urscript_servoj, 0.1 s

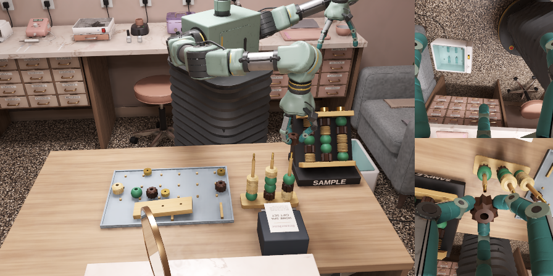R joints 105 28 -94 63 -121 122 -43, 613 -230 242, 0 0 -100, -81 -58 0, 29, tips 0 -21 146, 19 11 146, -21 12 146. L joints 120 58 -81 118 -115 145 -80, 351 287 339, 0 0 -100, 0 -100 0, 142, tips 0 82 147, 71 -41 147, -71 -41 147. Torso joints 323. Base. Camera 1208 -1007 859, -66 52 -54, 62 78 -2
servoj([1.8367, 0.4903, -1.6489, 1.0920, -2.1206, 2.1260, -0.7465]) # right
rq_move(203) # right
set_thumb([0.000, -0.021, 0.146]) # right
set_index([0.019, 0.011, 0.146]) # right
set_middle([-0.021, 0.012, 0.146]) # right
servoj([2.0977, 1.0129, -1.4130, 2.0653, -2.0132, 2.5269, -1.3920]) # left
rq_move(0) # left
set_thumb([0.000, 0.082, 0.147]) # left
set_index([0.071, -0.041, 0.147]) # left
set_middle([-0.071, -0.041, 0.147]) # left
set_torso([0.323])
set_base([0.000, 0.000, 0.0000])

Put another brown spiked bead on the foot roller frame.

servoj([1.7848, 0.4930, -1.6399, 1.0859, -2.1261, 2.0750, -0.7283]) # right
rq_move(231) # right
set_thumb([0.000, -0.008, 0.140]) # right
set_index([0.002, 0.002, 0.137]) # right
set_middle([-0.004, 0.002, 0.138]) # right
set_base([0.000, 0.000, 0.0003])
